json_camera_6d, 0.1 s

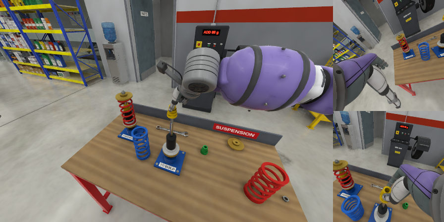R 25 -19 455, -38 64 67, 39 -54 74, 10, tips 16 28 124, 15 63 125, 6 45 63, -10 42 56. L -425 44 243, 0 81 58, 0 58 -81, 96, tips 15 12 123, 21 -106 124, 4 -106 125, -13 -107 122. Base. Head 0 36. Camera 603, 0 -81 -58
{"right": {"position": [0.025, -0.019, 0.455], "rotation": [-0.841, -0.539, 0.047, 0.389, -0.544, 0.743], "gripper": 0.010, "thumb": [0.016, 0.028, 0.124], "index": [0.015, 0.063, 0.125], "middle": [0.006, 0.045, 0.063], "ring": [-0.010, 0.042, 0.056]}, "left": {"position": [-0.425, 0.044, 0.243], "rotation": [1.000, 0.001, -0.001, -0.001, 0.582, -0.813], "gripper": 0.096, "thumb": [0.015, 0.012, 0.123], "index": [0.021, -0.106, 0.124], "middle": [0.004, -0.106, 0.125], "ring": [-0.013, -0.107, 0.122]}, "base": [0.000, 0.000, 0.000], "head": [0.001, 0.621]}

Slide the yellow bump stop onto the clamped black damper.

{"right": {"position": [0.026, -0.008, 0.462], "rotation": [-0.841, -0.538, 0.049, 0.390, -0.541, 0.745], "gripper": 0.000, "thumb": [0.018, 0.058, 0.113], "index": [0.021, 0.033, 0.112], "middle": [0.006, 0.044, 0.063], "ring": [-0.010, 0.043, 0.056]}, "left": {"position": [-0.425, 0.044, 0.243], "rotation": [1.000, 0.001, -0.001, -0.001, 0.582, -0.813], "gripper": 0.096, "thumb": [0.015, 0.012, 0.123], "index": [0.021, -0.106, 0.124], "middle": [0.004, -0.106, 0.125], "ring": [-0.013, -0.107, 0.122]}, "base": [0.000, 0.000, 0.000], "head": [0.002, 0.621]}
